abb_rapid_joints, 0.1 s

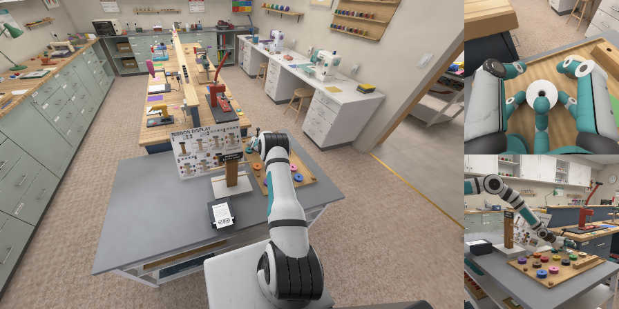R joints 17 70 67 23 -14 126, 872 -272 30, 76 -33 -56, -65 -35 -67, 59, tips 0 -53 147, 50 -17 147, 22 31 148, 12 -17 94, -36 -12 148. Torso joints 675. Base. Camera 22 163 844, 67 -20 -71, -28 -96 0
MoveAbsJ [16.9,70.3,67.1,22.6,-14.2,126.1], vmax, fine, tool0;
g_MoveTo 58.6;
Set_thumb [0.0,-53.0,146.9];
Set_index [50.3,-16.6,146.6];
Set_middle [22.1,30.8,147.8];
Set_ring [12.5,-17.0,93.6];
Set_little [-36.0,-11.8,147.7];
Set_torso [675.3];
Set_base [0.0,0.0,0.0];

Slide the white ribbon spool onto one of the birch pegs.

g_MoveTo 55.5;
Set_thumb [0.0,-53.4,147.1];
Set_index [50.6,-16.6,146.6];
Set_middle [19.5,27.4,147.6];
Set_ring [12.6,-17.0,93.3];
Set_little [-31.8,-10.0,147.6];
Set_base [0.0,-0.1,0.0];
